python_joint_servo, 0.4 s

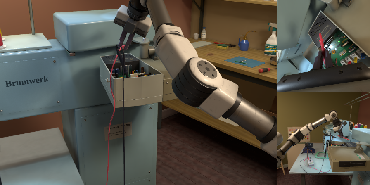R joints 6 119 68 63 86 95 30, 698 -441 310, 32 -37 -87, -89 20 -41, 10. Torso joints 687. Camera 727 626 565, -7 -93 -37, -100 7 0
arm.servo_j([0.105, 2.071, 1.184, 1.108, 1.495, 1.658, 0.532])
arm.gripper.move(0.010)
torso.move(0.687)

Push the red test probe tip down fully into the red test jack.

arm.servo_j([0.062, 2.111, 1.174, 1.171, 1.525, 1.744, 0.797])
arm.gripper.move(0.005)
torso.move(0.686)
